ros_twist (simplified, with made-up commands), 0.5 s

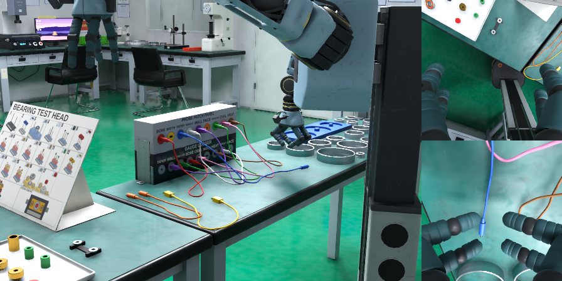R 156 -533 80, -1 1 -100, 83 -55 -1, 21, tips 19 -19 109, 19 19 109, -19 19 109, -19 -19 109. L 522 226 442, 0 0 -100, 0 -100 0, 112, tips 19 66 131, 19 -66 131, -19 -66 131, -19 66 131. Base. Camera 69 1251 538, 19 -95 -24, -98 -20 0

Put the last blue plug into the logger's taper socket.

right_twist: {linear: {x: -0.031, y: -0.017, z: -0.043}, angular: {x: 0.00, y: -0.01, z: -0.13}}
right_gripper: {position: 0.021}
right_thumb: {thumb_x: 0.000, thumb_y: 0.000, thumb_z: 0.000}
right_index: {index_x: 0.000, index_y: 0.000, index_z: 0.000}
right_middle: {middle_x: 0.000, middle_y: 0.000, middle_z: 0.000}
right_ring: {ring_x: 0.000, ring_y: 0.000, ring_z: 0.000}
left_twist: {linear: {x: 0.000, y: -0.001, z: 0.000}, angular: {x: 0.00, y: 0.00, z: 0.00}}
left_gripper: {position: 0.112}
left_thumb: {thumb_x: 0.000, thumb_y: 0.000, thumb_z: 0.000}
left_index: {index_x: 0.000, index_y: 0.000, index_z: 0.000}
left_middle: {middle_x: 0.000, middle_y: 0.000, middle_z: 0.000}
left_ring: {ring_x: 0.000, ring_y: 0.000, ring_z: 0.000}
cmd_vel: {linear: {x: 0.000, y: 0.000}, angular: {z: 0.000}}
